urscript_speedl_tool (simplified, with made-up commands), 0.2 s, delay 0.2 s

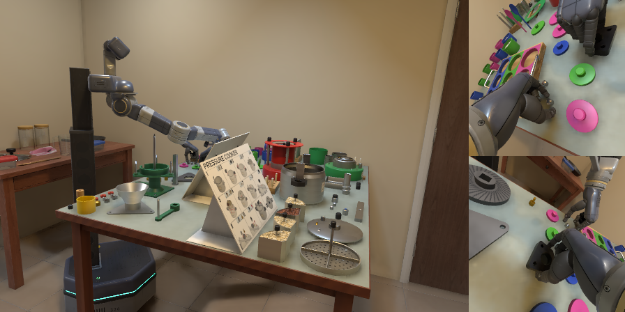R -147 477 1816, -1 100 0, -76 -1 65, 37, tips 15 10 125, 15 80 125, 7 44 63, -10 42 56, -22 41 51. L -246 478 1968, 0 100 0, -98 0 -20, 15, tips 15 -26 125, 15 -68 126, 6 -43 75, -10 -40 67, -21 -39 60. Base. Camera 493, 1 21 98, 100 -4 0

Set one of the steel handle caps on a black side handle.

right: speedl(in_tool([0.000, 0.000, 0.000, 0.00, 0.00, 0.00]), a=5)
right: rq_move(196)
right: set_thumb([0.000, 0.000, 0.000])
right: set_index([0.000, 0.000, 0.000])
right: set_middle([0.000, 0.000, 0.000])
right: set_ring([0.000, 0.000, 0.000])
right: set_little([0.000, 0.000, 0.000])
left: speedl(in_tool([0.002, -0.001, 0.000, 0.00, 0.00, 0.00]), a=5)
left: rq_move(255)
left: set_thumb([0.000, -0.020, 0.000])
left: set_index([0.005, 0.027, 0.001])
left: set_middle([0.000, 0.000, 0.000])
left: set_ring([0.000, 0.000, 0.000])
left: set_little([0.000, 0.000, 0.000])
set_base([0.000, 0.000, 0.00])
